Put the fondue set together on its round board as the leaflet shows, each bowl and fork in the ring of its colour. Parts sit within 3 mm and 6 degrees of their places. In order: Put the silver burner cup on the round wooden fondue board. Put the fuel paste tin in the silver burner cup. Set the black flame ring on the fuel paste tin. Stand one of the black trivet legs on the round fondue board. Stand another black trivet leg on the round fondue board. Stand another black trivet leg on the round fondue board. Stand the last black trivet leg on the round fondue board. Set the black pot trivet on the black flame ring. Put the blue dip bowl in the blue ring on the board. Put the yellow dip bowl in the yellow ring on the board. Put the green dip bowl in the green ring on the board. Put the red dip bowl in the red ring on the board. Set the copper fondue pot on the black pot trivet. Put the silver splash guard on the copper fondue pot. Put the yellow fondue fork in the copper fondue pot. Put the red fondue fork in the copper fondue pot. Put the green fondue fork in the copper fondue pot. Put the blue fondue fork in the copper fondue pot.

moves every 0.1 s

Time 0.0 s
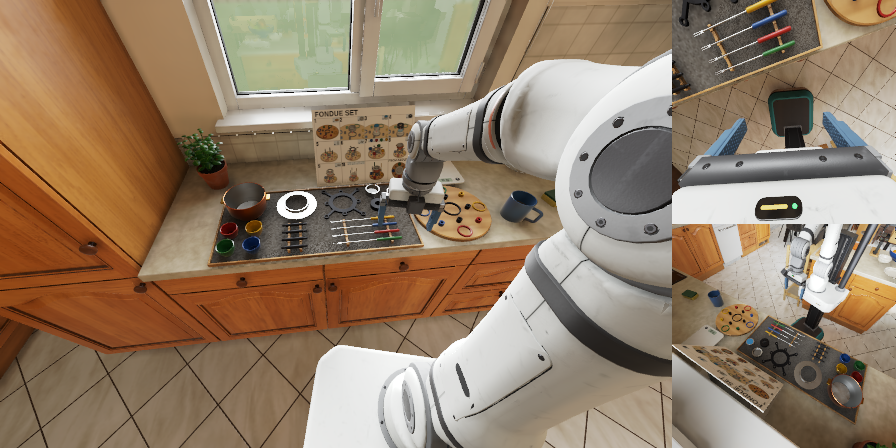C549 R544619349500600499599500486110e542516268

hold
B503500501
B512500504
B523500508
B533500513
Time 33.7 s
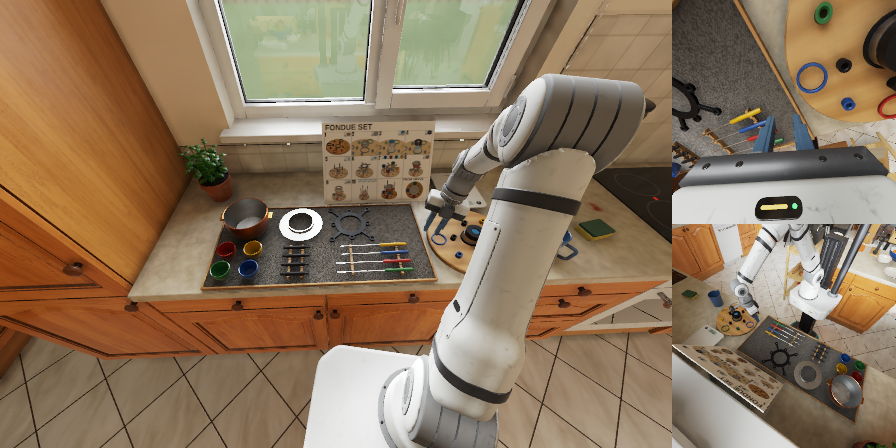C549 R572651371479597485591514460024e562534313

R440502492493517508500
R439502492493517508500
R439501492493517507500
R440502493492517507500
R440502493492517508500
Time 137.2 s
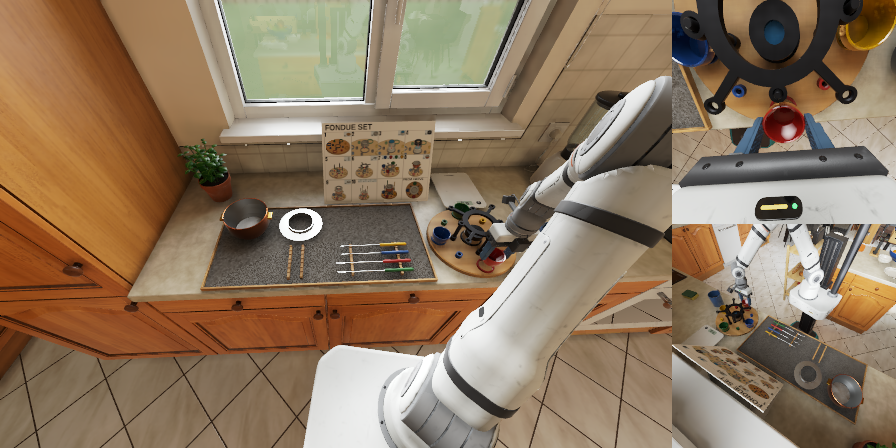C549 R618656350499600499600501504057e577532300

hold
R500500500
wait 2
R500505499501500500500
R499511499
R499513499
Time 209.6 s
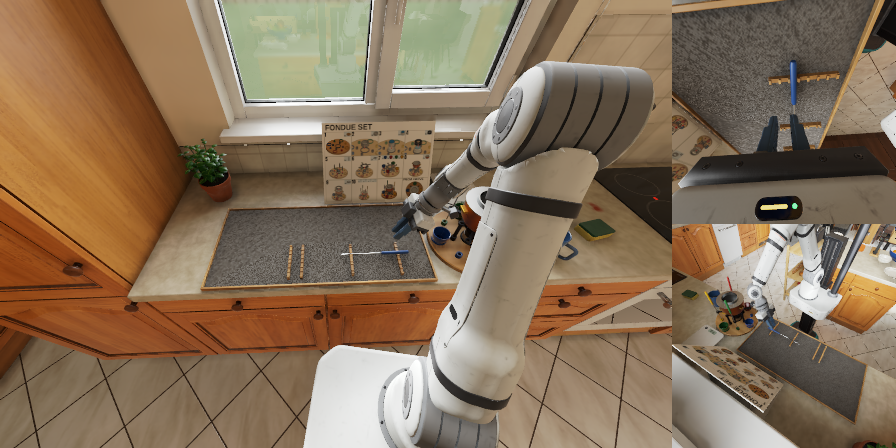C549 R545651367451587498504500400017e557530309

R478512486499500519500
R481511488499500518500
R484511490500500515500
R491513493500500509500
R496513497
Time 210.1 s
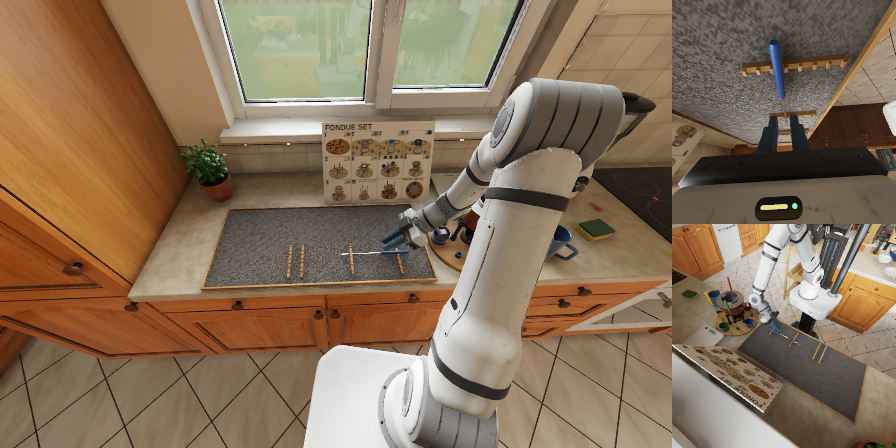C549 R537658363431573498503500400017e562536316

R499509499
hold
hold
hold
hold
R500508501500499500508
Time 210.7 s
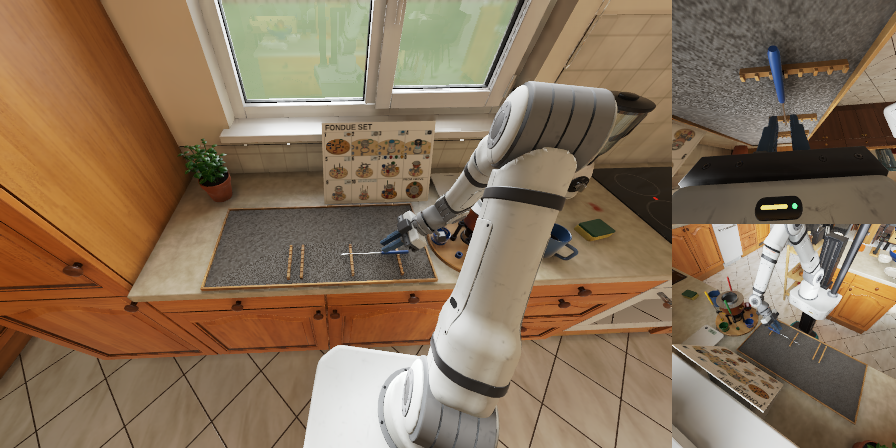C549 R537659362431573497504500400017e562538318

R500515501
R500518501
R500516500
R500513499
R500511500
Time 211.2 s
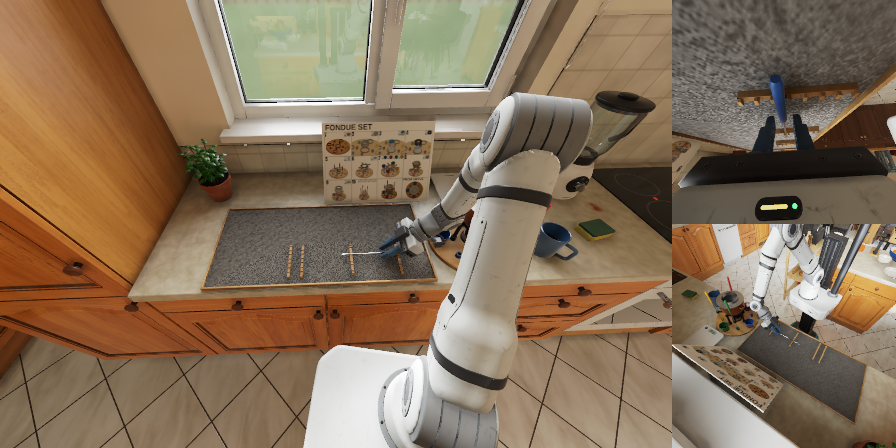C549 R537668363431573497504500400025e564543323

R500506500
hold
hold
hold
R500500500500500500484
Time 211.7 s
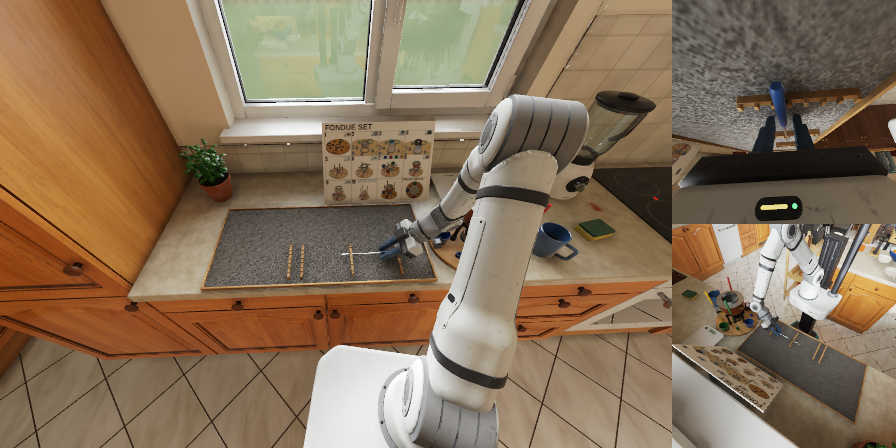C549 R537669363431573497504500400025e564544324

hold
hold
hold
hold
hold
R500490500500500500497
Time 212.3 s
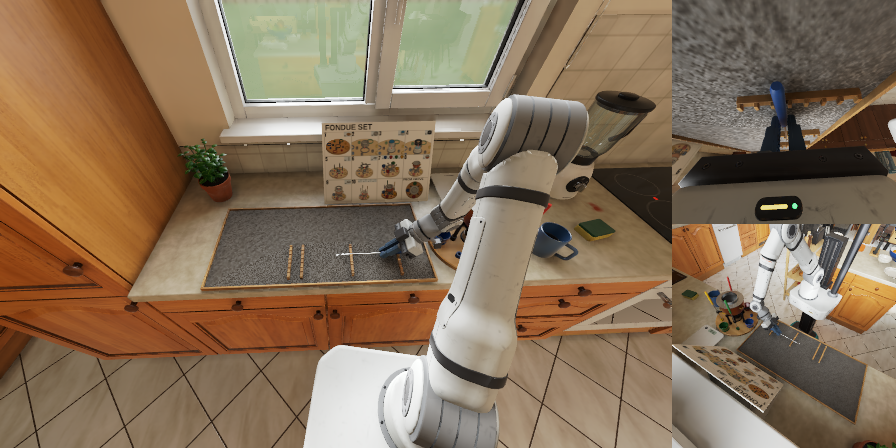C549 R537669363431573497504500400010e564544324

R500480500
R503473500500500498500
R507472499500500495500
R514474500500500489500
R521476499500500484500
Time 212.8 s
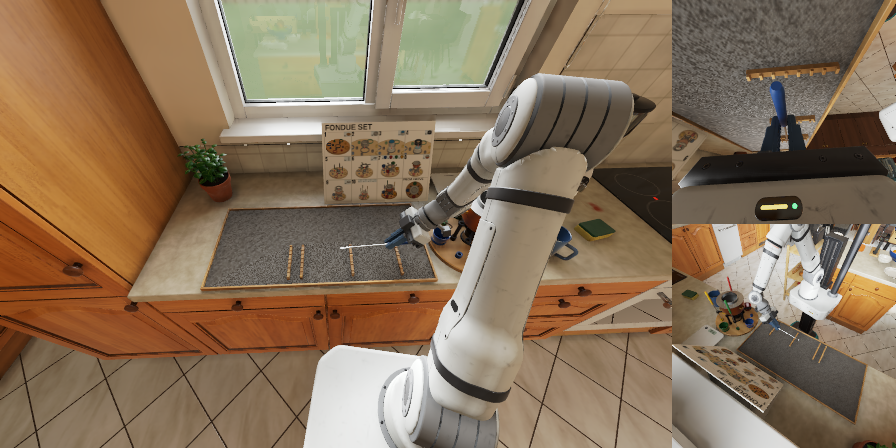C549 R541655363440580497504499400010e561535314

R525477499501500481500
R526477499501500480500
R526477499501500480500
R526476499501500480500
R527476499500500480500
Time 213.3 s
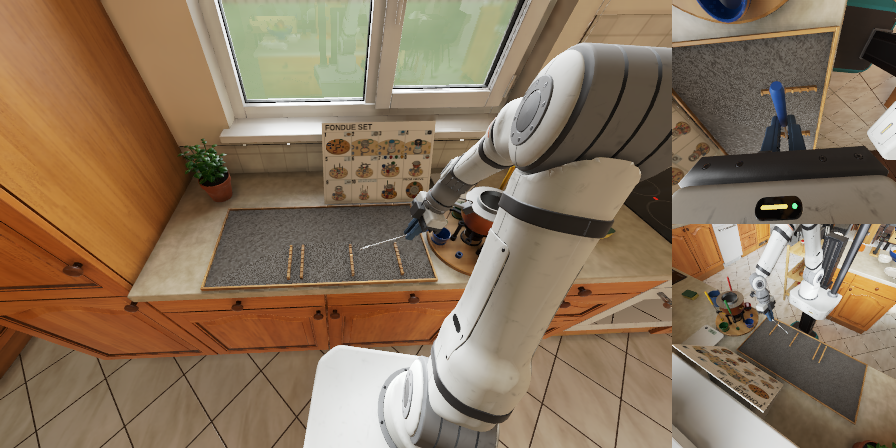C549 R555643362471596499504500400010e554525299

R527476499500500480500
R527476499501500480500
R526475498501500480500
R526475498500500480500
R527475499500500480500
